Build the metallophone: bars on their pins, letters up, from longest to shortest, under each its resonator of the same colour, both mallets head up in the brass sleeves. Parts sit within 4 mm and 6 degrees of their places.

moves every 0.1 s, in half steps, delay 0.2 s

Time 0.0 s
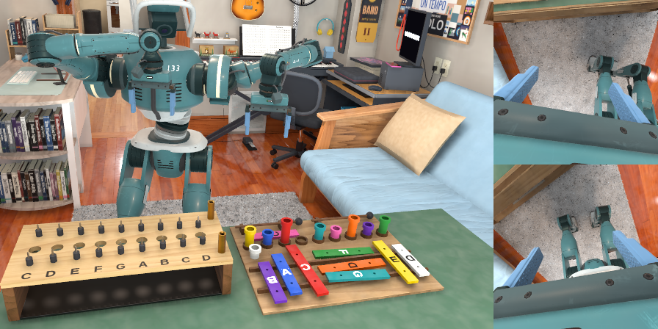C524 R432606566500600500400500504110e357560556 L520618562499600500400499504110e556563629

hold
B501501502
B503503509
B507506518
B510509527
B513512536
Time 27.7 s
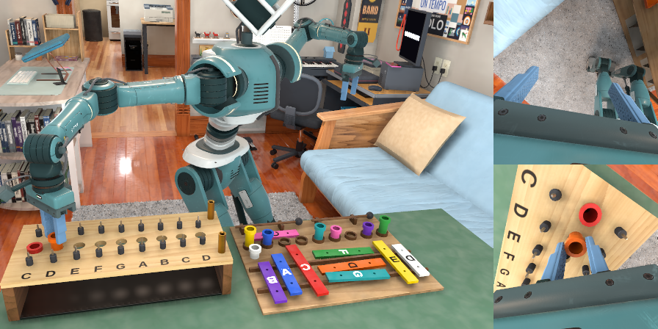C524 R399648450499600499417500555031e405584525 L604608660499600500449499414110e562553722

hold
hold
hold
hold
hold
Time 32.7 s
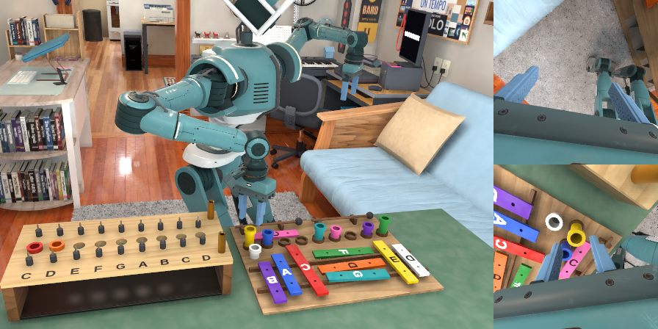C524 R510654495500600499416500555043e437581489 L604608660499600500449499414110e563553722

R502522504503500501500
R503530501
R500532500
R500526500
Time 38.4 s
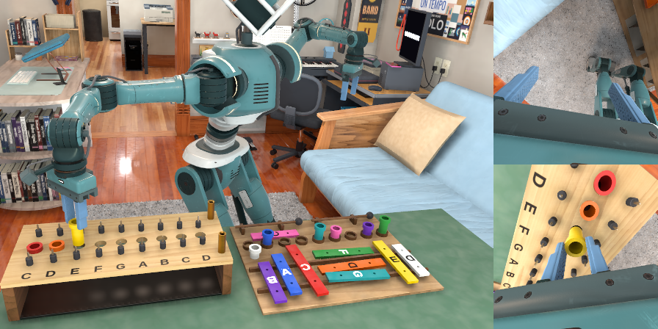C524 R411638453499600500416499555031e404582528 L604608660499600500449499414110e563553722

R500516500
R500532500e501520502
R500546500e502524499
R500548500
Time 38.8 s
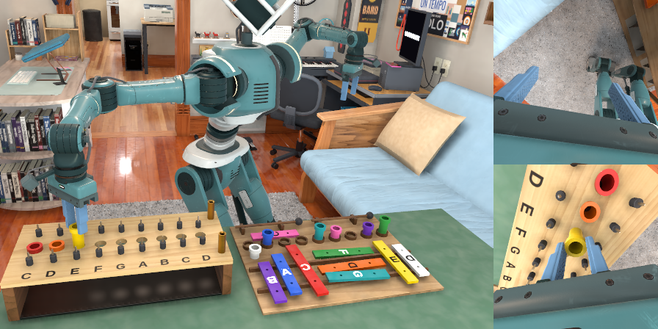C524 R411642453499600499416499555031e404584528 L604608660499600500449499414110e563553722

R502540499
R502522499
R500506500
hold
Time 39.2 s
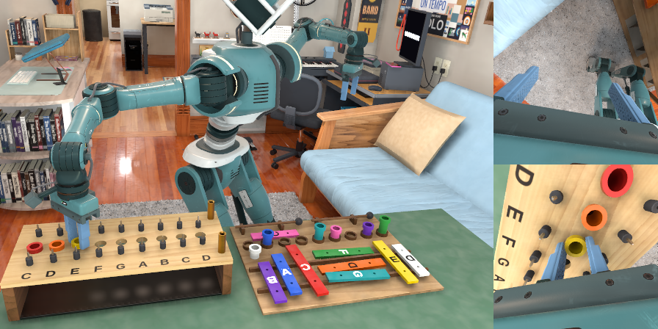C524 R411651453499600500416499555031e404587528 L604608660499600500449499414110e563553722

hold
R500500500
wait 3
R498500501500500500510
R498500501500500500508
hold
hold
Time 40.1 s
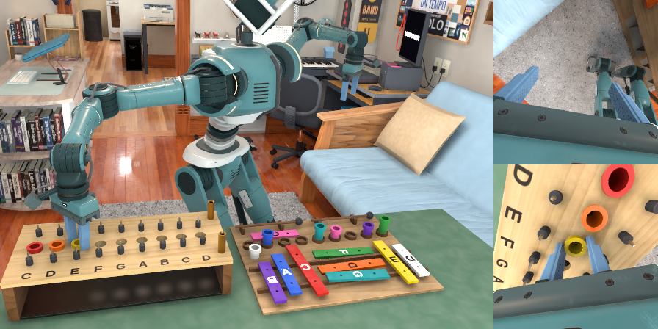C524 R410651453499600499416499555041e404587528 L604608660499600500449499414110e563553722

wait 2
R505474502
R516448506
R546444515e495486509
R576452524500500500504e495492513
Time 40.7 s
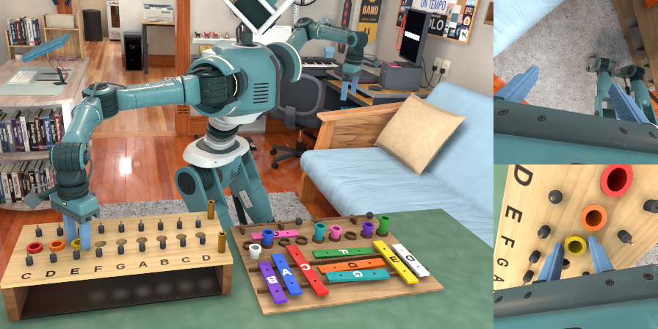C524 R411647453499600499417499555039e404585529 L604608660499600500449499414110e563553722

R591466531e497494508
R597480533e500496500
R599490534e503502492
R601492533501500497500
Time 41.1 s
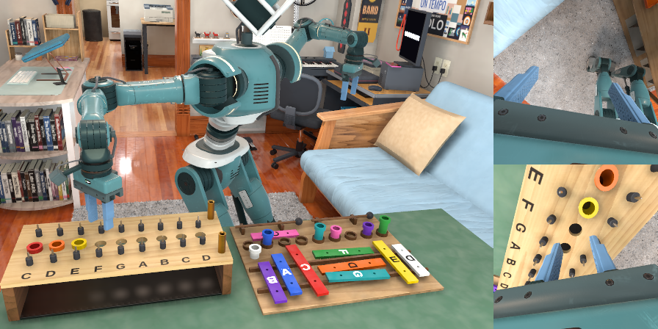C524 R428638459498600499416499555043e403583530 L604608660499600500449499414110e563553722

R601494533
R601494533
R601494533e517504463
R599494534e521504456
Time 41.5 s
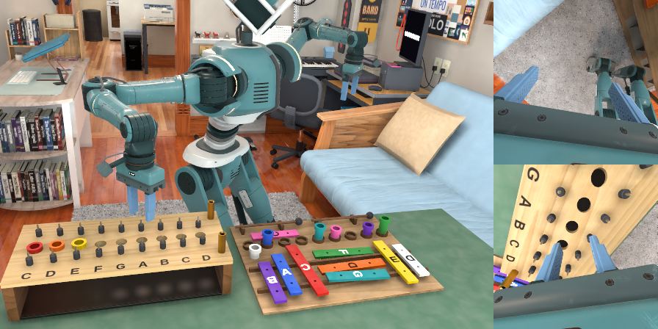C524 R450636467499600499417500555043e405582526 L604608660499600500449499414110e563553722

R599494534e526500450
R599494534e536500441
R601494533
R599498534
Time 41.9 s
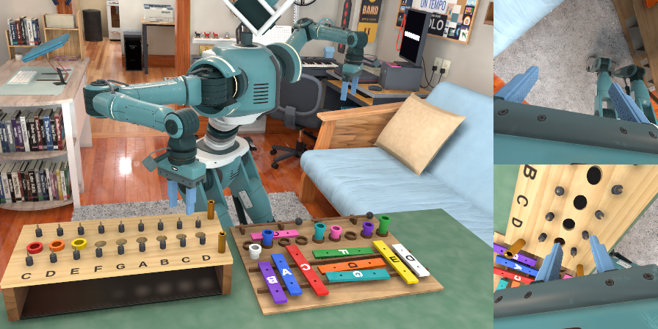C524 R473635474499600499417500555043e411583514 L604608660499600500449499414110e563553722

R599500534
R599504534
R598510532
R598514532
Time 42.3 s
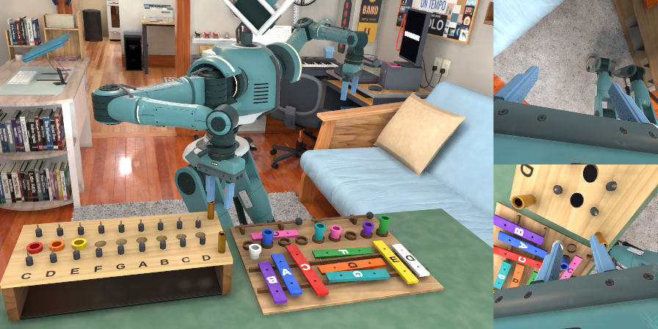C524 R495634482499600499416500555043e424581499 L604608660499600500449499414110e563553722

R598514532
R598514532
R599516534
R599516534e608498463
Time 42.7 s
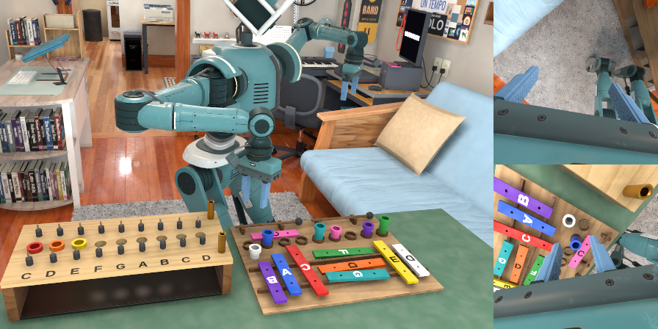C524 R517637490499600500417499555043e445580486 L604608660499600500449499414110e563553722

R598514532e608498472
R598514532e608500483
R598516532e609502491
R597516533
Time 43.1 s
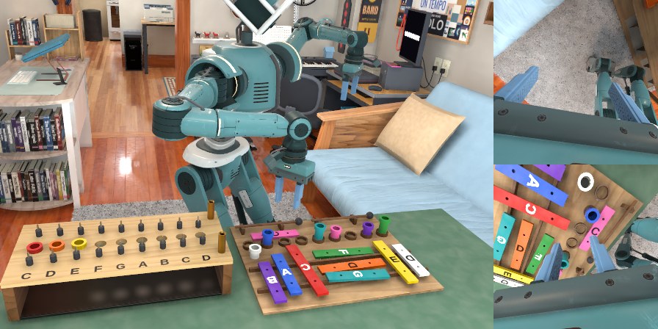C524 R539641497499600500417500555043e469581479 L604608660499600500449499414110e563553722

R598514532
R599514534
R599516534
R598516532
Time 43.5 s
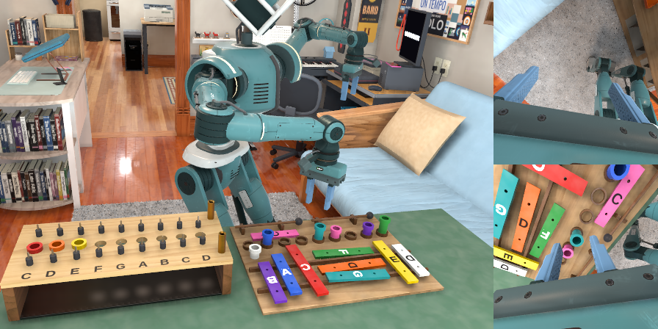C524 R561645505499600500417499555043e493582481 L604608660499600500449499414110e563553722

R598516532
R598514532
R598514532
R596516531
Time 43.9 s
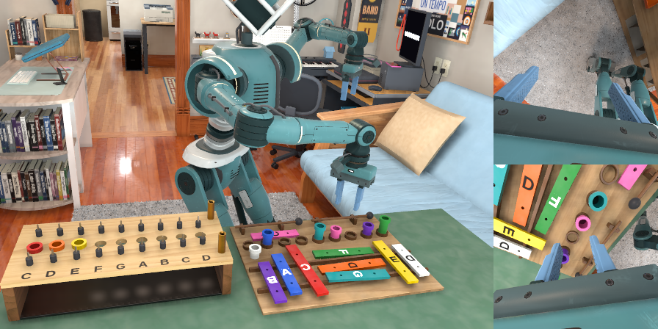C524 R583648513499600500417499555043e515585490 L604608660499600500449499414110e563553722

R591514529
R580514525
R560516518
R537520510
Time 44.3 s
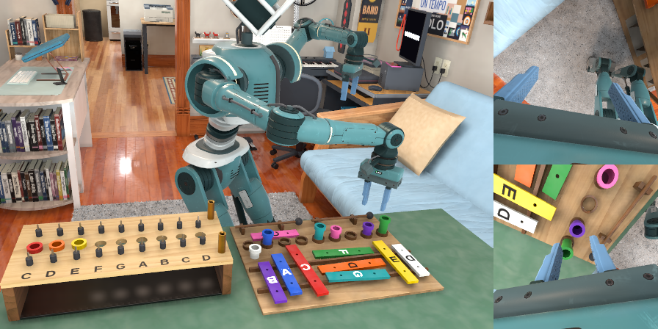C524 R604652520499600500417499555043e533587504 L604608660499600500449499414110e563553722

R516514502
R504504498
hold
hold
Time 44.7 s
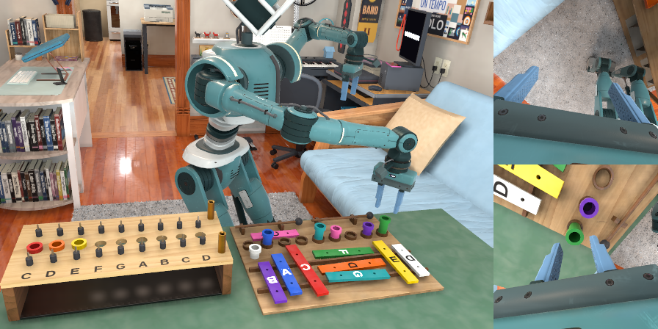C524 R611655522500600500417500555043e537589510 L604608660499600500449499414110e563553722

hold
R502512499
R502524499499498498500
R503532501
R500534500500500500500
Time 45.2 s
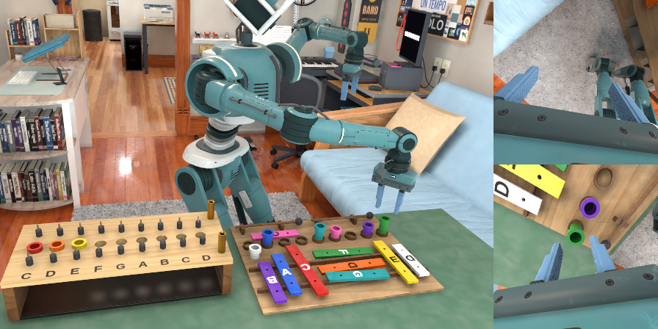C524 R611657522500600500416500555043e537590510 L604608660499600500449499414110e562553722

R500530500
R500522500
R500512500
hold
